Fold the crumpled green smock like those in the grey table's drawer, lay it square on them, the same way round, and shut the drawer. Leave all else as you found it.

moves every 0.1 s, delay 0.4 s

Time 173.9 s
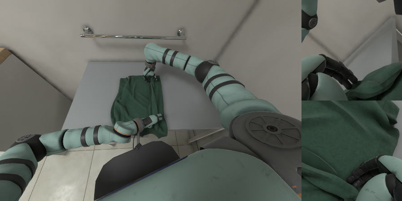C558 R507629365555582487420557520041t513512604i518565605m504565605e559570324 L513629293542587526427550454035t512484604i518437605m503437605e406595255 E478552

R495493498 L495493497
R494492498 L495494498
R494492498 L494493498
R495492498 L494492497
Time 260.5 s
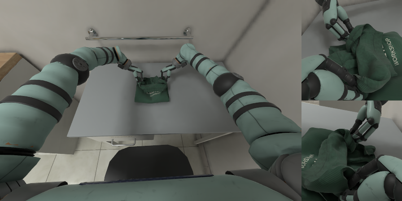C559 R521624355493585448405511530000t514534605i517548605m503539606e568571304 L481624353512585449409489460000t513465606i518453606m502458606e440553303 E497552

hold
hold
hold
hold
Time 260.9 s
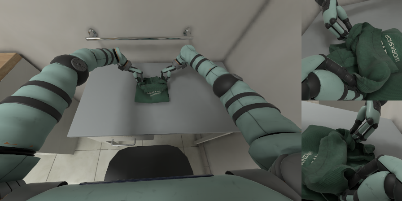C559 R521625355493586449405510530000t514534605i517548605m503539606e568572304 L481625353512586451409490460000t513465606i518453606m502458606e439554303 E497552

R499498497
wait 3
R500498498501500500500t500514494i500494497m501495497 L500499498t501482494i499509497m502507497
R500498499t499505497i500499499m501503499 Lt501492497i499503498m501499498
Rt499492499i501508500m500515500 Lt500508500i499492500m501489500
Rt498484500i501512501m500522502 Lt500514500i499487500m500480501
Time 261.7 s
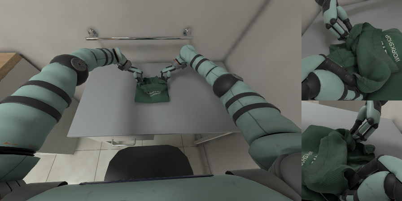C559 R521625355493586449405510530000t514534605i517548605m503539606e568572304 L481625353512586451409490460000t513465606i518453606m502458606e439553303 E497552

Rt498482500i500512501m501519500 Lt500514499i500487500m501483500
Rt499488500i500507500m501510499 Lt499514499m501490499
Rt500495500 Lt499508499i500497500m500497498
Lt500504499m500500499
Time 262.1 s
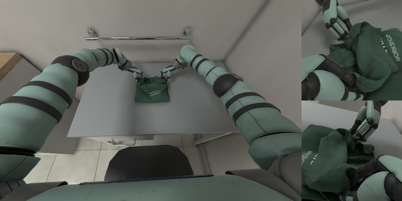C559 R521625355493586450405510530000t514534604i517550605m503543605e568572304 L481625353512586451409490460000t513465606i518451605m503455606e439554303 E497552

R500495499 L499495499
R501492501 L498492500
R501491501 L498491500
R502491500 L497491500
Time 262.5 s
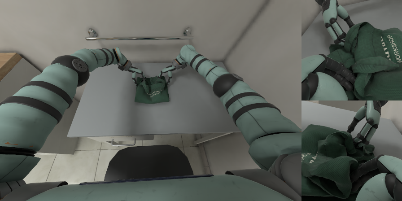C559 R521625355493586450405510530030t512518604i518561605m504561605e568572304 L481625353512586451409490460029t513481605i518439605m504439606e439554303 E497552

R502491501 L497491500
R501491501 L498491500
R501491501 L498491500
R502491501501501500500 L497491500500499500500
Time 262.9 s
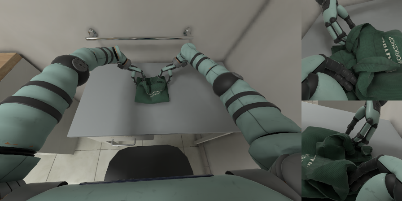C559 R521623356492586450405509530031t513518605i518561605m504561605e568571305 L480623354512586451409490460030t513482604i518439606m504439605e439554303 E497552

R504489498505504500500 L495490497504497500500
R507488494509506499500 L494488494509494501500
R508487492511507500500 L494485491511493501500
R508487493512507500500 L494486491512493501500
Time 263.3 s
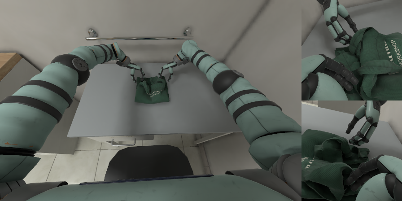C559 R522620358493586450405510530031t513518605i518561605m504561605e567568305 L479620356512586451409490460030t513482604i518439606m504439605e440553303 E497552

R507487494511507500500 L493487493511493501500
R507488495511507500500 L493488494511493501500
R507489495511507500500 L493489494511493501500
R507488493511507501500 L493488492511494501500
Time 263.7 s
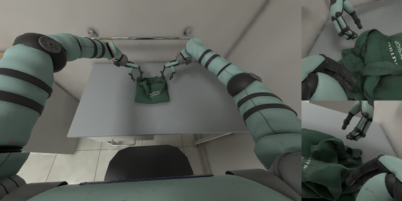C559 R524616357490591461408506539031t513518605i518561605m504561605e582569301 L477616355515591462412494452030t513482604i518439606m504439605e429538303 E497552

R510488485510507501500 L491489484510494501500
R513489477509507500500 L489489476509493501500
R514490473508506500500 L489489472508493501500
R513491472508506501500 L489491471508493501500
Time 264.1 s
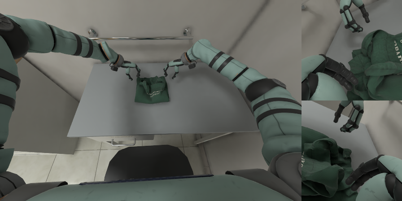C559 R528611356487597479413499549031t513518605i518561605m504561605e595569295 L474611353517597480418502442030t513482604i518439606m504439605e419526299 E497552

R513491473508507501500 L488491472508493501500
R513491474508507500500 L488491473508494501500
R513491474508506500500 L489491473508494500500
R512491475507506500500 L489492474508494500500
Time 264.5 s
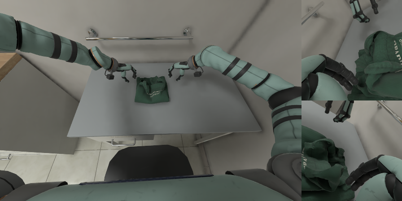C559 R533607348485599495419491557031t513518605i518561605m504561605e609566285 L470607345516599496425510435030t513482604i518439606m504439605e408517292 E497552

R507494484504504500500 L493494483505496501500e490499491
Le501497499
hold
hold
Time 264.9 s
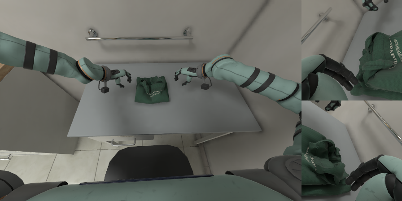C559 R539604337485598510425482564031t513518605i518561605m504561605e620562272 L465603333515598511432518429030t513482604i518439606m504439605e396515284 E497552

hold
hold
R493500500504494502500t500503499 L509502502503505499500t500498500i500503499m500501500
R486503503506487504500t500507499i500498500m500499500 L518506506505511499500t500494499i500505499m500502499
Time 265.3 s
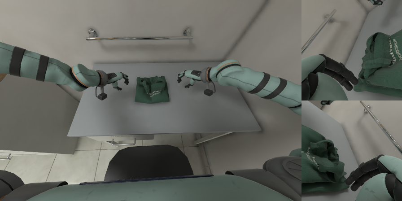C559 R541602334485598514428479566031t513518605i518561605m504561605e623560268 L463602330514598516435521427030t513482604i518439606m504439605e394514281 E497552

R483505506507485505500t500502500i500501500m499500500 L521508509506513499500t500499500i500502500m500501500
R484504507507486505500t500504500i500498500m500499500 L521508509506512498500i500499500
R484504505507486505500t500497500i500499500 L520507508506512498500
R484504504507485505500 L521507507506512498500
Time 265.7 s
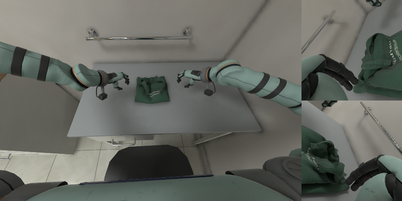C559 R540602334483597516425477562030t513518604i518561605m504561605e623561269 L465603330515597517432522430029t513482604i518440605m504439605e394516283 E497552

R484504504507485505500t500497500 L521507507506512499500
R484503505508486505500 L521507507506513499500
R484504506508486504500 L521507508506513498500
R484505506507487504500 L519507508506511498500
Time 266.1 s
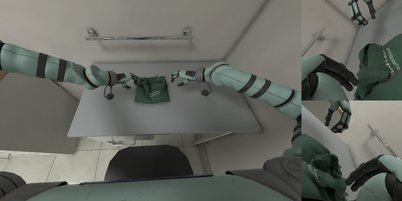C559 R532605337472594520416466542025t513522604i518560605m504560605e619567271 L475607334520596522421529446027t513480604i518441605m504440605e396525287 E497552

R488506503504492503500 L513508505504507499500
R492508502502497501500 L506509502
R494509501 L504510501
R495509501 L503510502
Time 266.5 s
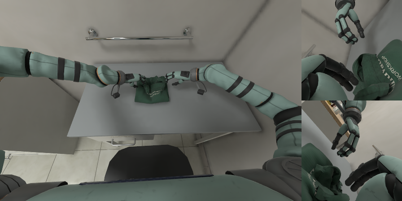C559 R525607340460589523412456518028t513519604i518559605m504560605e613577275 L485611338526593525413534466027t513480604i518441605m504440605e399537292 E497552

R495509502 L503510503
R494510502 L503510502
R494510502 L503510502
R495508501 L503509502
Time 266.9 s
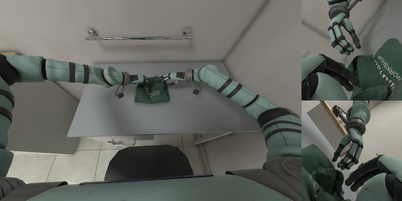C559 R521611341456587523412453509028t513519604i518559605m504560605e608583276 L489615340529592526411536472027t513480604i518441605m504440605e401544294 E497552

R497504500 L502504500
L500500499
hold
hold
